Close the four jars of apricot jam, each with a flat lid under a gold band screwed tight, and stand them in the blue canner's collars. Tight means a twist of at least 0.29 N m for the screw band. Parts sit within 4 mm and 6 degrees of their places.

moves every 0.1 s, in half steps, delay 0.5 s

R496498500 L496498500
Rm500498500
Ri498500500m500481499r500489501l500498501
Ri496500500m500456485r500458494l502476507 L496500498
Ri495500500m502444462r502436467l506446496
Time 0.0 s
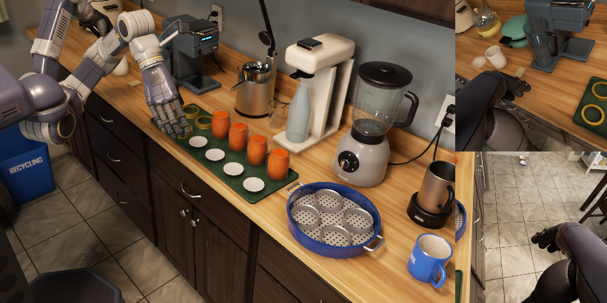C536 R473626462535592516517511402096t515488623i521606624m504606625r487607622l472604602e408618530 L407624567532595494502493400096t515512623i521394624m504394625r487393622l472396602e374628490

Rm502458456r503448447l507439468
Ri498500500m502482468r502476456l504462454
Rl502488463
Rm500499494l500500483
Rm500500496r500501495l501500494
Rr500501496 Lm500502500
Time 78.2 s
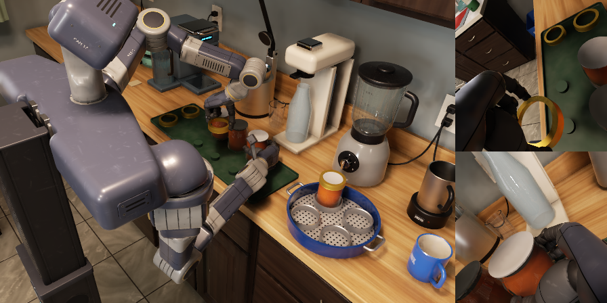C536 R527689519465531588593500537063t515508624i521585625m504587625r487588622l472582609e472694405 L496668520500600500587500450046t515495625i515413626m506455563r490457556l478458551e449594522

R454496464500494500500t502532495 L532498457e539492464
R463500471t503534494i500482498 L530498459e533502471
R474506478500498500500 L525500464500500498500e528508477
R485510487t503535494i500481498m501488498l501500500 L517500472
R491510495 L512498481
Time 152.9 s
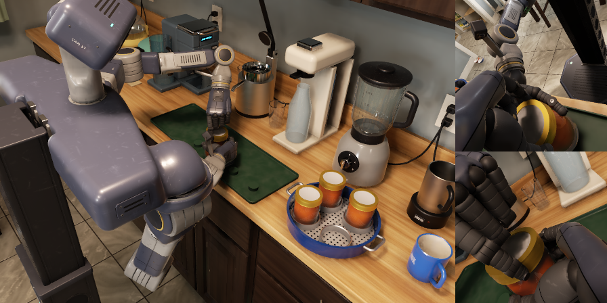C536 R493690523459531586590500543063t518508624i521586625m503587625r487587622l473582609e456693399 L491677522500600499511501599044t518493624i515413626m506455562r490457556l478459551e424628537

Rt499490500i500509500m500509500r500509500l500512497 Lt498510500i500490500m500501504r500501502l500501502
Rt498489500i500509500m500509500r500509500l499513496 L500500496t498510500i500489500m500502507r500502506l500501503
Rt498492500m501506500 Lt498506500i500495500m500502507r500501505
Rt498498500r501502500l499504498 Li500501500m500501507r500501503l501501505
Lm500500505r500502504
Rt499501500 Ll500500503
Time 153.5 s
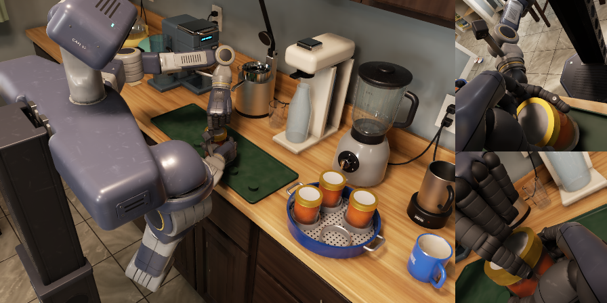C536 R492690523459531585590500544072t518504624i521590625m503591625r487591622l473586609e456693399 L492677522500600499511501599051t518497624i515408626m506455562r490457556l478459551e424628537

Lr500501503l500500502
Lm500500501r500500502
hold
L500488496500492500500r500499501l500500501
L500474498500482500500
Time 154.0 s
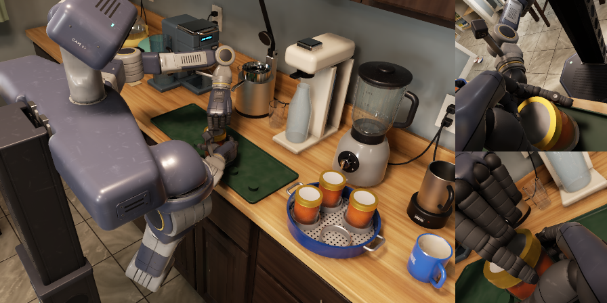C536 R492690523459531586590500544088t516495625i521599625m504598625r488599622l473596607e457693399 L492677522500600500511500599060t515505625i515402626m506457573r490460563l479460557e424628537

L487468511500472500500
L473468531502466500500
R498494498496498496500 L460478546502464500500e440486506
R496490498489496493500 L455488554500464500500e438494502
R498486498481496490500 L453494557500462500500e436502498
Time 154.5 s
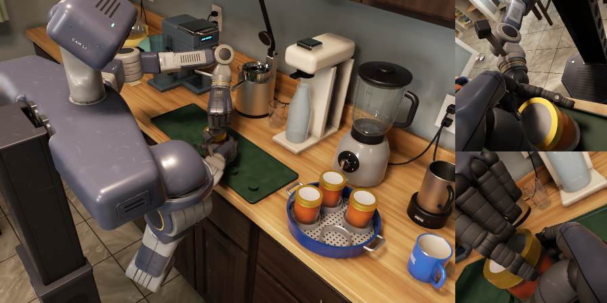C536 R492690523459531586590500544088t515495625i521599625m504598625r488599622l473596607e457693399 L492675522500600500504500600060t515505625i515402626m506457574r490460566l478460559e422627538

R500482498475498488500 L455496554500462500500e439498496
R502484496473500487500 L460496546502468500500
R502482496473500487500 L471496533502472500500
R502484496477498488500 L484498518500482500500
R504484496481498490500
